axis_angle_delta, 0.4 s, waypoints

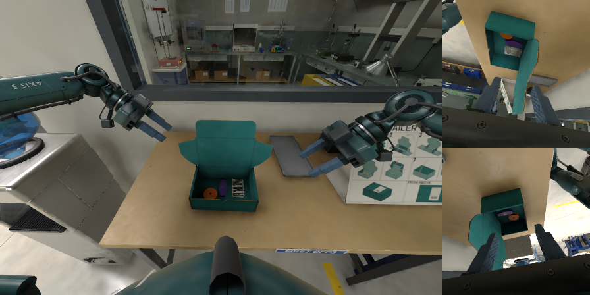R 404 -231 233, 0 63 -78, -100 1 1, 59. L 496 193 265, -1 -70 -72, 100 -1 0, 50. Base. Head 2 40. Camera 115 3 525, 77 2 -64, 3 -100 0

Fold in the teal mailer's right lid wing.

right position: 9.0 1.5 2.7; rotation: 0.99 -0.03 -0.10 4.4; gripper: 6.5
left position: 3.8 -2.9 -1.1; rotation: -0.98 -0.16 -0.09 1.2
base: 0.0 0.0 0.0
head: 0.0 -0.1
